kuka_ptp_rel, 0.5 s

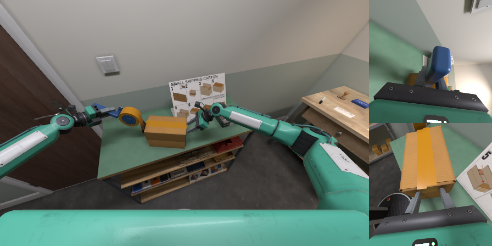R joints 62 35 -78 91 98 -50 -46, 610 -26 120, 2 70 -71, 100 -3 0, 50. L joints 15 72 -26 104 118 -21 15, 634 398 230, 76 -57 -32, -1 -50 86, 23. Torso joints 751. Base. Head 0 48. Camera 135 2 690, 67 0 -75, 0 -100 0

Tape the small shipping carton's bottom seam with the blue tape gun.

L: PTP_REL {A1 20.41, A2 2.24, A3 -15.59, A4 10.06, A5 -46.59, A6 -8.62, A7 40.07}
L: GRIP(0.0)
